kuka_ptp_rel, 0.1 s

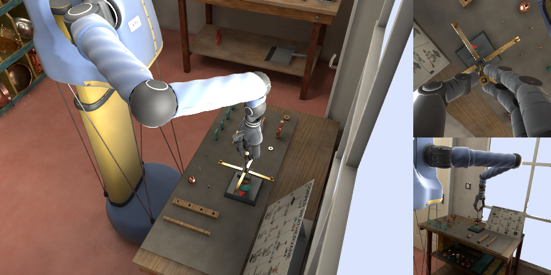R joints 99 44 -117 111 -69 3 18, 681 -253 248, -6 3 -100, -73 68 7, 5, tips 0 -16 176, 15 12 178, -15 11 178. Torso joints 906. Base. Camera 887 -1278 1413, -24 65 -72, 95 32 -3

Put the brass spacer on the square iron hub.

PTP_REL {A1 -1.24, A2 -0.28, A3 -0.50, A4 -0.75, A5 1.05, A6 -0.97, A7 -0.51}
GRIP(0.0)
SET_torso({t1 1.5})
